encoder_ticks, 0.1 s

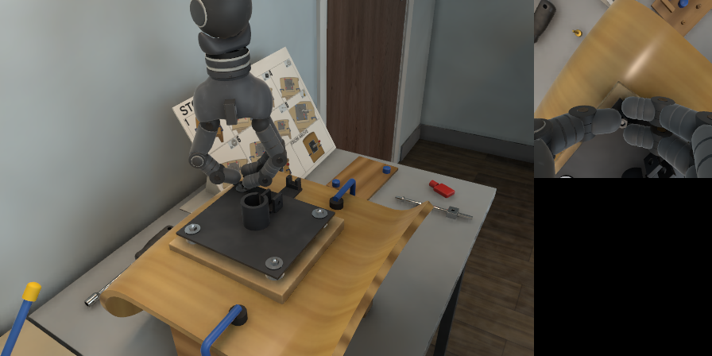R joints 6 125 -19 115 -64 26 -50, 487 -702 235, -1 0 -100, -96 28 1, 1, tips 0 -13 159, 15 8 159, -15 12 161. Torso joints 600. Base. Camera 601 -107 625, -21 -81 -54, -95 29 -7
2115,3467,1833,3357,1315,2345,1477,1,0,-13,159,15,8,159,-15,12,161,600,0,0,2048

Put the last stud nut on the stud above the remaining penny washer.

2136,3443,1840,3358,1280,2335,1742,0,0,-11,157,15,8,159,-15,6,158,600,0,0,2048
